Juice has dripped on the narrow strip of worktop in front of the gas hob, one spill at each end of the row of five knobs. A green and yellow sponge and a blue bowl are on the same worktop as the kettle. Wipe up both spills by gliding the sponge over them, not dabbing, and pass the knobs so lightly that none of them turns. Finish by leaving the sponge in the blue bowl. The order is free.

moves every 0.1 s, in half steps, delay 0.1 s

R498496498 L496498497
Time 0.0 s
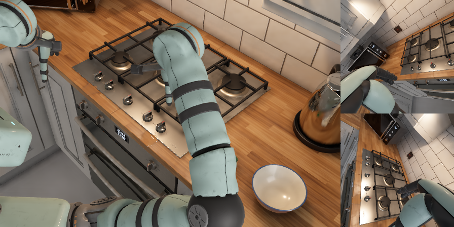C546 R505643411500600500502500600081t513490603i518589604m503590605e522634325 L433640425500600500498500400080t513510603i518411604m503410605e361614387

R506510499500498502500t500503501i500498501m500499500e523518510
R518532501499492504500t500512503i500492502m500496500e553548521 L498496498
R534552506499488506500t500504501i500497501m500498500e567570525
R543570511499484508500t500513502i500491502m500493500
R545580512496480510500t500495499i500503499m500499500
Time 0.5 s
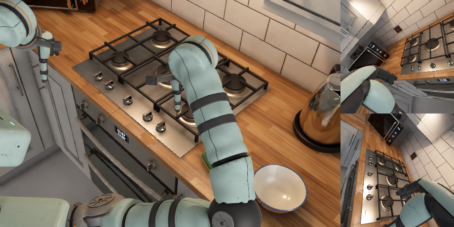C546 R510653412495600499495500600076t513497605i518584606m503587605e532644328 L434640425500600500498500400080t513510603i518411604m503410605e361614387

R545580510496480510500m500501500
R545580508498482510500
R547580510499482508500
R549582510497482508500
R549582510496482510500
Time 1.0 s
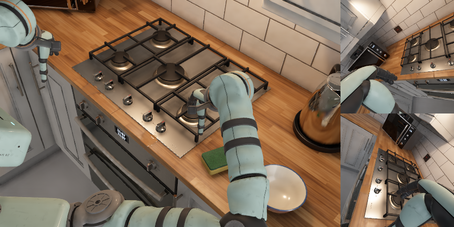C546 R523676415486599496476501597081t513492604i518586605m503587605e536653325 L433640424500600500498500400080t513510603i518411604m503410605e361614387

R549582512498482510500
R547580512499482508500
R547578510499484506500
R547578510499490504500e515520533
R541566509e513522529
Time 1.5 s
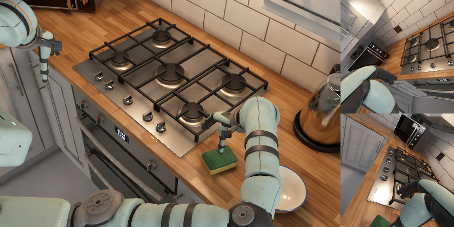C546 R537700419478597491460500592081t513492604i518587605m503587605e540657331 L434640425500600500498500400080t513510603i518411604m503410605e361614387

R532548505e510518522
R518526501e506510513
R504508499
hold
hold
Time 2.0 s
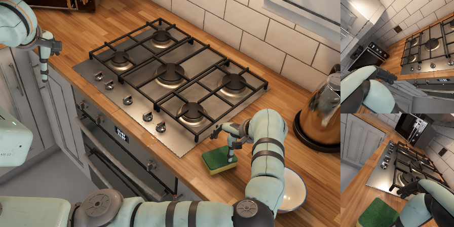C546 R544710420478597490460500592081t513492604i518587605m503587605e542661335 L434640425500600500498500400080t513510603i518411604m503410605e361614387

hold
hold
hold
R496492497
hold
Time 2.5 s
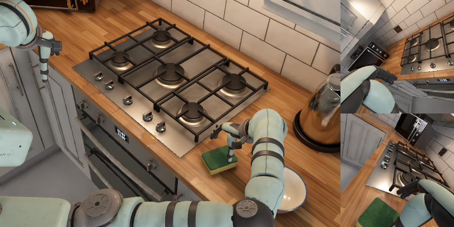C546 R544710420478597490460500592081t513492604i518587605m503587605e542661335 L434640425500600500498500400080t513510603i518411604m503410605e361614387

hold
hold
R500512502
R503530505
R501542504
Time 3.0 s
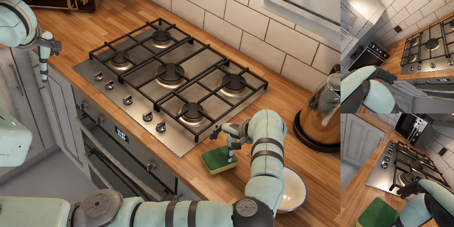C546 R544712421478597490460500592081t513492604i518587605m503587605e542661335 L433640424500600500498500400080t513510603i518411604m503410605e361614387

R500546502
R498540498500500500500
R498530498
R498514498
hold
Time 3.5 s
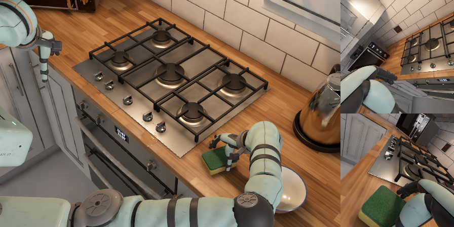C546 R544723421477597490460500592081t513492604i518587605m503587605e543662338 L434640425500600500498500400080t513510603i518411604m503410605e361614387

hold
Rt500504501i500496501m500497500
Rt500510501i500490501m500492500
Rt500513500i500487500m500488500
Rt500511500i500490500m500488500
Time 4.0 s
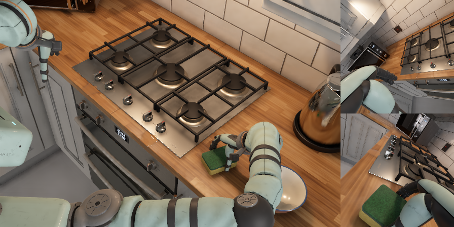C546 R544724421478597490460500592070t513498605i518580606m503582605e543662339 L434640425500600500498500400080t513510603i518411604m503410605e361614387

Rt500508499i500492499m500490500
Rt500512500i500492500m500495500
Rt501528496i499482498m500490498
Rt503538491i499475496m500486497
R496492497t503532492m500486498
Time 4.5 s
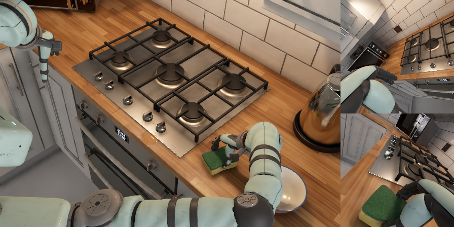C546 R544723421478597490460500592041t513514604i517566605m503570605e543662339 L434640425500600500498500400080t513510603i518411604m503410605e361614387

R496470497t502520495i500485497m500488499
R494446499500502500500t500509498i500491498
R477440504500506500500t500505499i501493499m500493500
R454446510500514500500t499503500i501495500
R426466518500522500500t499503500i500496500m500495500e498500486
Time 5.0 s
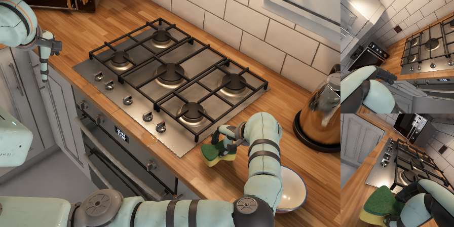C546 R541713422477597491463500593027t514521604i517559605m503562605e542661336 L434640425500600500498500400080t513510603i518411604m503410605e361614387

R405484522500528500500t500504499m500496499
R398490525500532500500t500505499i500496499m500496499
R396492527502532500500t500505499
R394492527502532500500i500497499
R396492525500532502500t500506499
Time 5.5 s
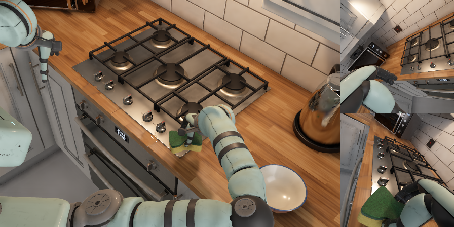C546 R515710430477597497491501600034t513514605i518560605m503561606e541659336 L434640425500600500498500400080t513510603i518411604m503410605e361614387

R398494529500530502500i500497500
R399494534502528500500i500497500
R400492540502528500500t500507500m500497500
R403494544502524502500
R406496551502520502500e476526628
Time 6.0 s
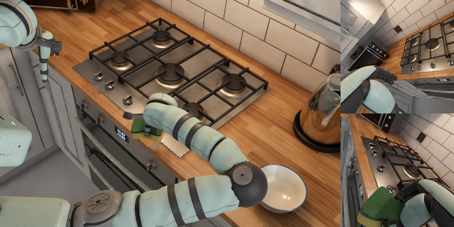C546 R487709441477597504518501598037t513512605i518561606m503562606e543661357 L434640425500600500498500400080t513510603i518411604m503410605e361614387

R409496556502516500500m500496499e460518627
R413496560502512500500t500508499
R416498565500510500500
R422500568500508500500
R425500571
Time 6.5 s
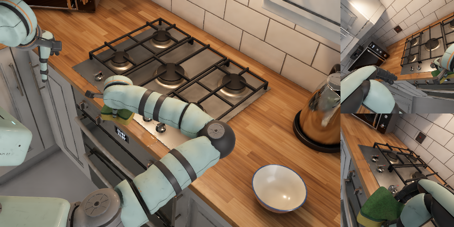C546 R464709459478597506530501595037t512512605i518561606m503562606e532666390 L433640425500600500498500400080t513510603i518411604m503410605e361614386

R425502572502504500500
R426502575
R426502575502504502500
R427502573
R427502573502502500500
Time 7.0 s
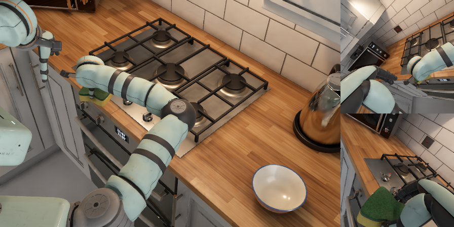C546 R443710480477597507533501594038t512512605i518561606m503562606e510670412 L434640425500600500498500400080t513510603i518411604m503410605e361614386

R427502573502504500500
R429504573
R431506573504502501500
R438516569504502501500
R445530562
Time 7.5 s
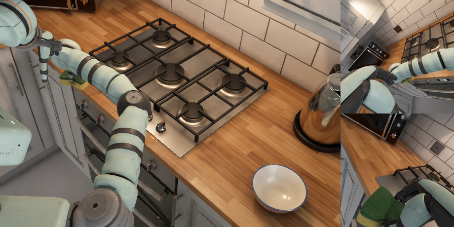C546 R423712501478597507535501594038t512512605i518561606m503562606e482674423 L433640425500600500498500400080t513510603i518411604m503410605e361614386

R457532550
R472528536504502501500
R489514518
R501502504
hold
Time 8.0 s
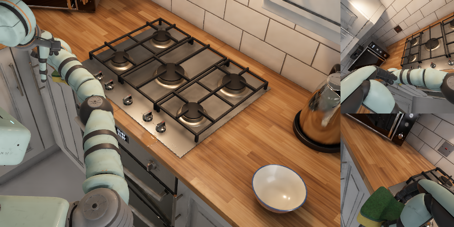C546 R414719512478597508536501593038t512512605i518561606m503562606e457680423 L433640425500600500498500400080t513510603i518411604m503410605e361614386

hold
hold
hold
R503496494
R505496493
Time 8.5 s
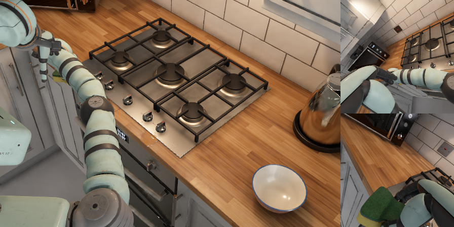C546 R414719512478597509536500593038t512512605i518561606m503562606e457680423 L433640425500600500498500400080t513510603i518411604m503410605e361614386

hold
R501498494
hold
hold
R501516496
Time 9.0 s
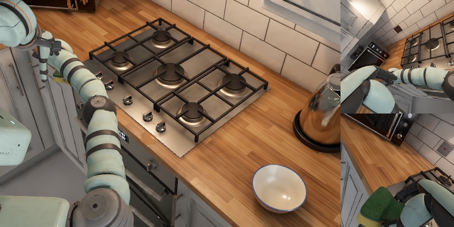C546 R415719512478597509536500593038t512512605i518561606m503562606e458680423 L433640425500600500498500400080t513510603i518411604m503410605e361614386

R501534494
R511526494
R523510494
R529504487
R530502481t500508499
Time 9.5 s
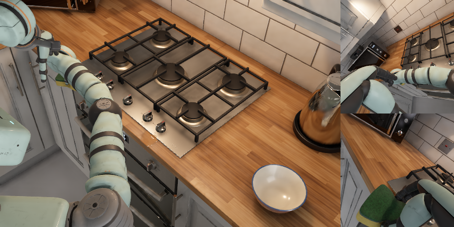C546 R417725511477597509536500593038t513512605i518561606m504562606e462683424 L433640424500600500498500400080t513510603i518411604m503410605e361614386

R528500476e548496502
R527500474e547494500
R527500474
R525500474
R525500474
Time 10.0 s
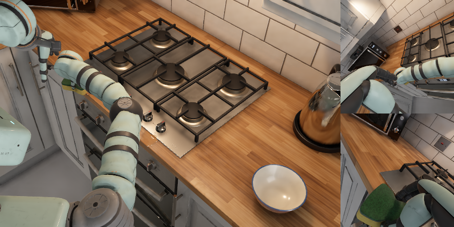C546 R424725505477597509536499593038t514512605i518561606m504562606e476682424 L433640425500600500498500400080t513510603i518411604m503410605e361614386

R525498474
R525498474
R525500474
R525500474
R525500474
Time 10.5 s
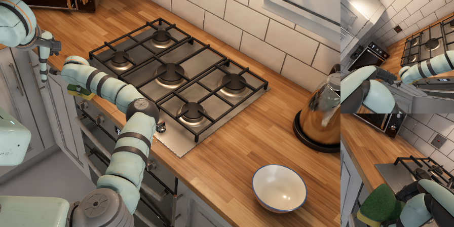C546 R430725498477597509536499593038t514512605i518561606m504562606e487681422 L433640425500600500498500400080t513510603i518411604m503410605e361614386

R525498474
R527498472
R537500462
R549500448
R564500436
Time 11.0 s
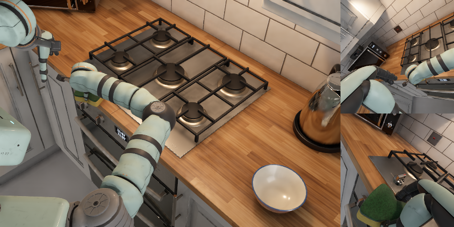C546 R439725490477597509536499593038t514512605i518561606m504562606e498680419 L433640425500600500498500400080t513510603i518411604m503410605e361614386

R573498427e583486455
R574500423e580482449
R574500423
R574500423
R574500423
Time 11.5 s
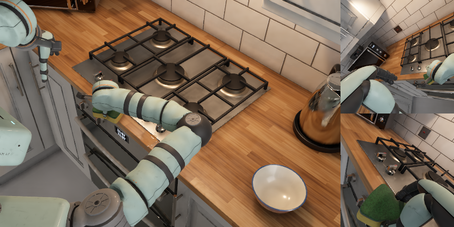C546 R458725470477597510536499593038t514512605i518561606m504562606e520676405 L433640425500600500498500400080t513510603i518411604m503410605e361614386

R572500425
R567500430
R552500446
R535500463
R525500472
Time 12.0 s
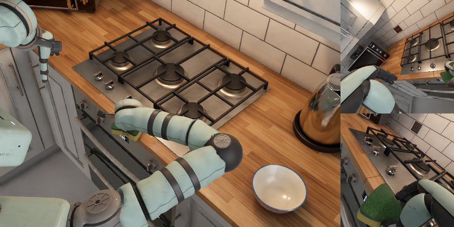C546 R474725453477597510536499593038t514512605i518561606m504562606e536672385 L434640424500600500498500400080t513510603i518411604m503410605e361614386

R523498473
R523498473
R523500473
R523500473
R522498475
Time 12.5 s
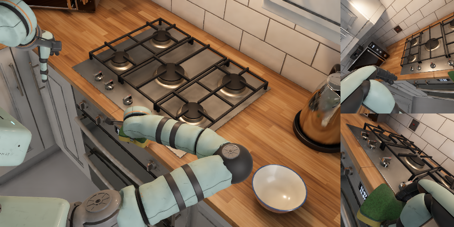C546 R481725446477597509536500593038t514512605i518561606m504562606e540669376 L433640425500600500498500400080t513510603i518411604m503410605e361614386

R522498475
R522500475
R522500475
R523498473
R525498474
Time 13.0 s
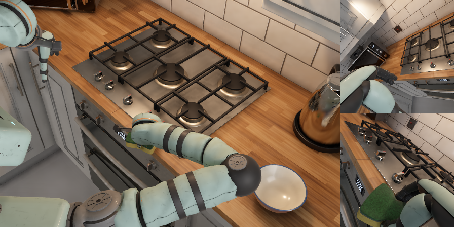C546 R487725440477597509536500593038t514512605i518561606m504562606e543666366 L433640425500600500498500400080t513510603i518411604m503410605e361614387

R525500472
R533500463
R542498456
R542498454
R535500459
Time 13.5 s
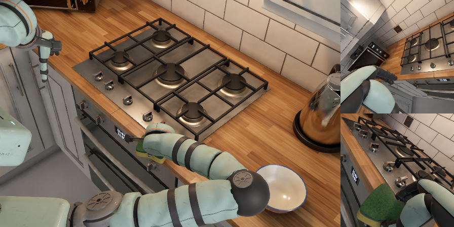C546 R496725430477597509536500593038t514512605i518561606m504562606e543661351 L433640425500600500498500400080t513510603i518411604m503410605e361614387

R520500475
hold
hold
hold
R510472491500494498500
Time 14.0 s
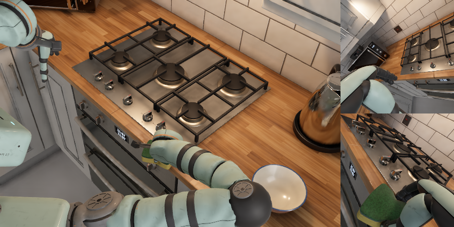C546 R499725426477597509536500593038t514511605i518561606m504562606e542658343 L433640425500600500498500400080t513510603i518411604m503410605e361614387

R523446484500488498500
R548438480498480500500e483488432
R570440479498474500500e483496430
R587448480500472500500e486504441
R597458480502472500500e493514456
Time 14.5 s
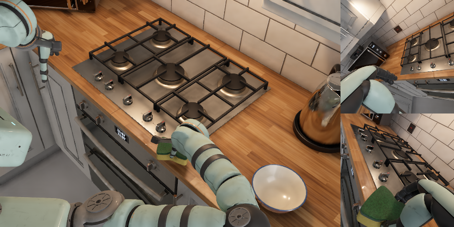C546 R512712422477597504520501598038t513511605i518561606m503562606e538655329 L433640424500600500498500400080t513510603i518411604m503410605e361614387

R598468474500474500500e497522467
R597476466500480500500e498522475
R596482459500488498500e498520477 L496498497
R595486453e497516479
R592490449e498514486
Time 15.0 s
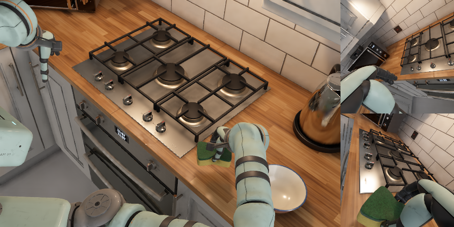C546 R540706413476597501502500600038t513511605i518561606m503562606e536660318 L434640425500600500498500400080t513510603i518411604m503410605e361614387

R592492449e499514492
R593492451
R593492451
R592490451
R590490450e517522521
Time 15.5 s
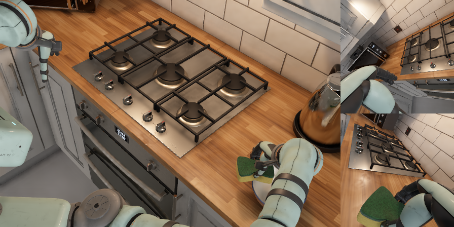C546 R567704399476597501502499600038t513511605i518561606m503562606e536664315 L434640425500600500498500400080t513510603i518411604m503410605e361614387

R574492460e518528523
R552496470e516522523
R525496484e509512516
hold
hold
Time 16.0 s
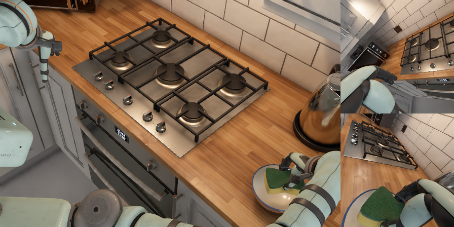C546 R582703391476597501502500600038t513511605i518561606m503562606e539669319 L434640425500600500498500400080t513510603i518411604m503410605e361614387

hold
R498496498
hold
hold
R496496499
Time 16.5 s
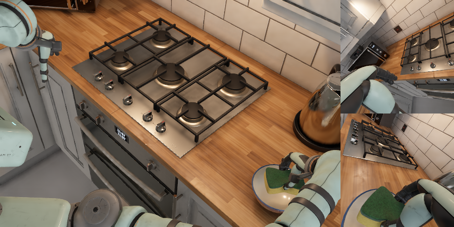C546 R582703391477597501502500600038t513511605i518561606m503562606e539669320 L434640424500600500498500400080t513510603i518411604m503410605e361614387

hold
hold
hold
R496516499
R496536501500498502500
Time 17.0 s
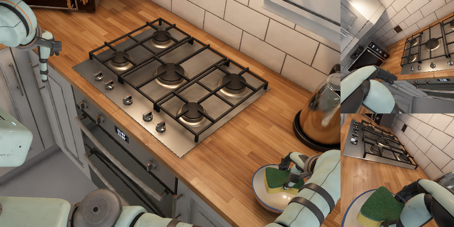C546 R582704391477597501503500600038t513511605i518561606m503562606e539669320 L433640425500600500498500400080t513510603i518411604m503410605e361614387

R498544502
R500546502
R498542500
R496534499
R498518500
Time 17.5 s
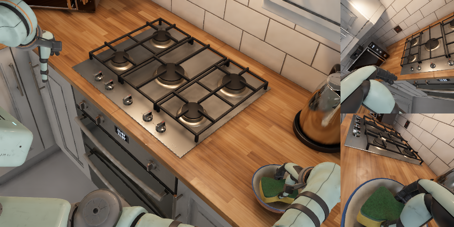C546 R581717392476597500501500600038t513512605i518561606m503562606e540672320 L434640425500600500498500400080t513510603i518411604m503410605e361614387

hold
hold
Ri500497499m500497499
Rt499502500i500502500m500502500
Rt499492501i500513501m500513500
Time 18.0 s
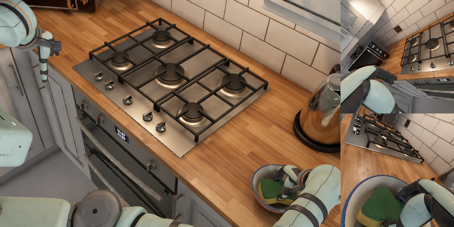C546 R582719392476597500502500600038t513511605i518562606m503562606e540673320 L433640425500600500498500400080t513510603i518411604m503410605e361614387

Rt499486500i500519500m500518499
Rt500488499i500516499m500517499
R496498497t500491498i500510498
R496494497t500496499i500503499m500504499
R498474498t500499500
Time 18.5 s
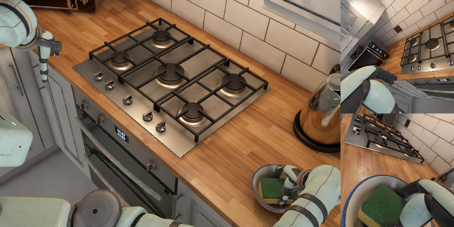C546 R581719392476597500502500600074t513496604i518582605m503583606e540673320 L434640425500600500498500400080t513510603i518411604m503410605e361614387

R498454498502502500500m500499500
R494434497
R490418498
R476416498
R460422499
